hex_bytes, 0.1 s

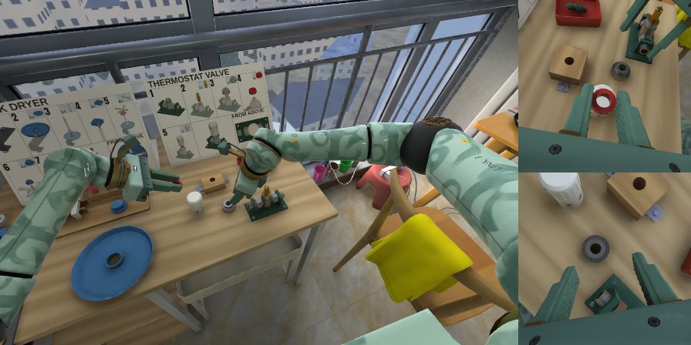R -64 507 393, -39 91 16, 18 -10 98, 60. L -222 454 376, 69 64 33, 43 0 -90, 25. Camera 595, 0 74 67, 100 0 0

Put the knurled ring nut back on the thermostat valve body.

8227F284C84A754763734800800800800800800FFF
